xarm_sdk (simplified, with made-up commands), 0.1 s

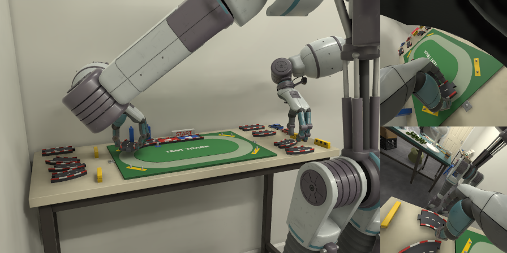R 392 -172 64, -2 2 -100, -99 15 2, 67, tips 21 14 153, 30 101 155, 6 101 154. L 563 430 47, 5 18 -98, 18 97 19, 48, tips 21 -23 153, 30 -91 154, 6 -92 154. Base. Camera -653 627 418, 91 -33 -25, -34 -94 -1
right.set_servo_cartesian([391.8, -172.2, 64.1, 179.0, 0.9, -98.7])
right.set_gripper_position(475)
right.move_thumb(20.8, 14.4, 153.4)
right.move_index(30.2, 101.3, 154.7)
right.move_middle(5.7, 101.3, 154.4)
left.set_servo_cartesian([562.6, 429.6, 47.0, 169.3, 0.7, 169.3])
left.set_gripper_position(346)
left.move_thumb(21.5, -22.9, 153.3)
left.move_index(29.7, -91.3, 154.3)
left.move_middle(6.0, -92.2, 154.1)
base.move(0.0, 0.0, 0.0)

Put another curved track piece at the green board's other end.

right.set_servo_cartesian([387.1, -182.8, 45.5, 179.0, 0.4, -95.6])
right.set_gripper_position(480)
right.move_thumb(20.8, 14.5, 153.4)
right.move_index(30.2, 101.5, 154.7)
right.move_middle(5.7, 101.4, 154.4)
left.set_servo_cartesian([563.3, 429.6, 47.3, 169.2, 0.7, 169.3])
left.set_gripper_position(243)
left.move_thumb(22.6, -34.3, 151.1)
left.move_index(29.7, -84.5, 153.3)
left.move_middle(6.0, -88.0, 153.2)
base.move(0.1, 0.1, 0.0)
